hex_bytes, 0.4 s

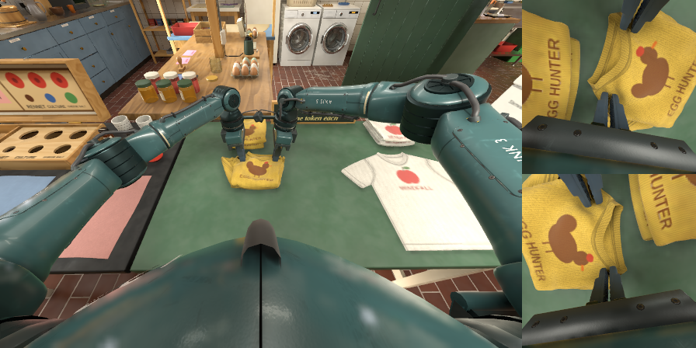R 52 437 448, -15 99 -8, 0 8 100, 5. L -67 439 450, 14 99 -8, 2 -9 -100, 6. Base. Head 0 50. Camera 456, 0 76 64, 100 0 0

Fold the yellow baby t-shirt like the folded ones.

8087EB801800800800EFC80A8158047F78057FFEF6800800800800800
